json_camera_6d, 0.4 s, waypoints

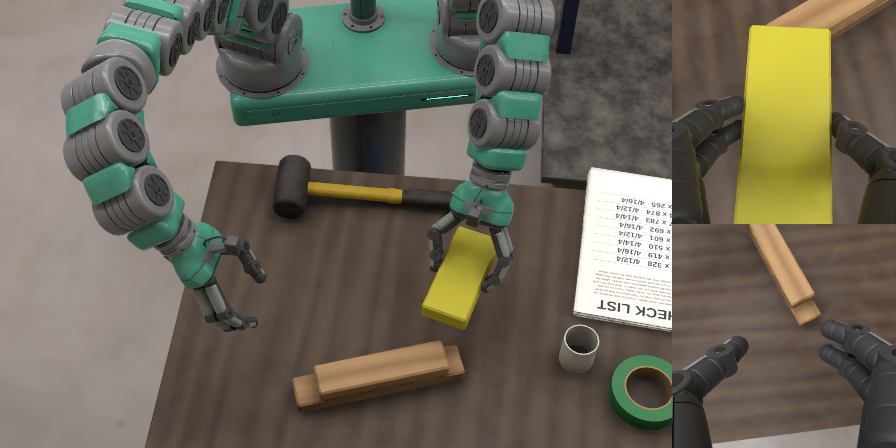R -122 105 1533, 59 57 58, -22 80 -56, 60, tips 0 -39 145, 12 38 146, -12 38 146. L 196 74 1649, -20 91 38, -91 -31 27, 66, tips 0 44 145, 12 -39 146, -12 -39 146. Camera 1499, -4 -58 -82
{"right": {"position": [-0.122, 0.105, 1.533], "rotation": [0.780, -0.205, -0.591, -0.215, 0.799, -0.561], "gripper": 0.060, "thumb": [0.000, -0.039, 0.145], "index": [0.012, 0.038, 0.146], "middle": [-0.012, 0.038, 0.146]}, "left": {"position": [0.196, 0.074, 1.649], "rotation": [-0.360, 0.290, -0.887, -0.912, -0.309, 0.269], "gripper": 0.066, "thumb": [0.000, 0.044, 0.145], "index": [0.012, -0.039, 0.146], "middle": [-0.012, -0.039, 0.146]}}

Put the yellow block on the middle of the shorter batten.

{"right": {"position": [-0.122, 0.105, 1.533], "rotation": [0.780, -0.205, -0.591, -0.215, 0.800, -0.561], "gripper": 0.060, "thumb": [0.000, -0.039, 0.145], "index": [0.012, 0.038, 0.146], "middle": [-0.012, 0.038, 0.146]}, "left": {"position": [0.160, 0.099, 1.621], "rotation": [-0.563, 0.179, -0.807, -0.748, -0.526, 0.405], "gripper": 0.049, "thumb": [0.000, 0.034, 0.144], "index": [0.012, -0.031, 0.145], "middle": [-0.012, -0.031, 0.145]}}
